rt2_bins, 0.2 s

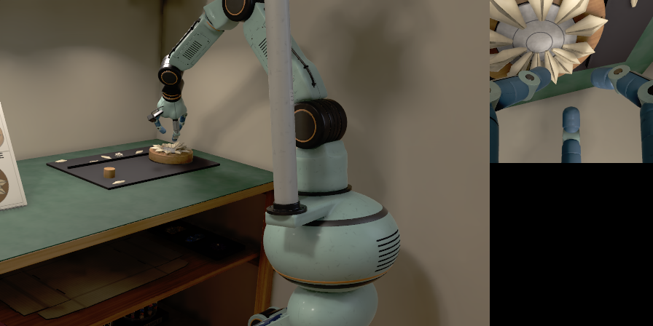R 576 -110 98, 33 -39 -86, 80 -36 48, 42, tips 0 -30 147, 24 14 146, -25 14 146. Base. Camera -804 1252 518, 60 -76 -25, -77 -63 9

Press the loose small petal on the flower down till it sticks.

0 136 125 124 145 109 117 176 128 128 128 128 128 128 128 128 128 128 128 128
